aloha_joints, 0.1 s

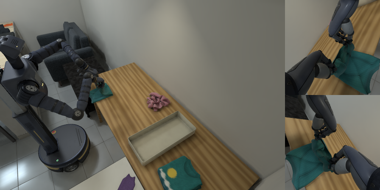R joints 49 28 -45 107 46 -83 17, 548 -70 947, 0 0 -100, 80 60 0, 0, tips 16 38 125, 21 52 126, 5 52 126, -13 47 122, -28 49 109. L joints 97 34 -107 110 58 -54 62, 538 48 947, 0 0 -100, -89 46 0, 0, tips 12 -47 122, 21 -43 123, 2 -50 125, -13 -47 122, -28 -49 109. Torso joints 691. Base. Camera 398 -1229 1896, 33 64 -69, 89 -46 0
[1.687, 0.592, -1.864, 1.912, 1.005, -0.945, 1.086, 0.00, 0.012, -0.047, 0.122, 0.021, -0.043, 0.123, 0.002, -0.050, 0.125, -0.013, -0.047, 0.122, -0.028, -0.049, 0.109, 0.849, 0.481, -0.778, 1.865, 0.808, -1.452, 0.301, 0.00, 0.016, 0.038, 0.125, 0.021, 0.052, 0.126, 0.005, 0.052, 0.126, -0.013, 0.047, 0.122, -0.028, 0.049, 0.109, 0.691, 0.000, 0.000, 0.000]

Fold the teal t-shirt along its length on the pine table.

[1.656, 0.594, -1.871, 1.938, 0.948, -0.950, 1.129, 0.00, 0.020, -0.078, 0.103, 0.018, -0.026, 0.113, 0.005, -0.040, 0.119, -0.013, -0.047, 0.122, -0.028, -0.049, 0.109, 0.809, 0.498, -0.786, 1.898, 0.786, -1.434, 0.313, 0.00, 0.020, 0.079, 0.102, 0.019, 0.026, 0.114, 0.005, 0.040, 0.119, -0.013, 0.048, 0.122, -0.028, 0.050, 0.109, 0.691, 0.000, 0.000, 0.000]
